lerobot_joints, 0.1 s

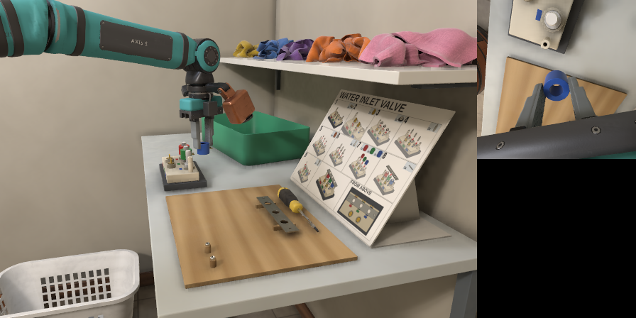R joints -14 14 85 0 81 91, 783 172 139, 1 -1 -100, 97 22 1, 33. Camera 323 -680 376, 54 80 -28, 83 -56 -1
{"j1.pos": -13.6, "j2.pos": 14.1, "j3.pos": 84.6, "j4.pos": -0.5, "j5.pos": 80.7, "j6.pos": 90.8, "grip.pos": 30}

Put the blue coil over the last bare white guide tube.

{"j1.pos": -18.0, "j2.pos": 15.7, "j3.pos": 82.0, "j4.pos": -0.1, "j5.pos": 82.2, "j6.pos": 105.1, "grip.pos": 0}
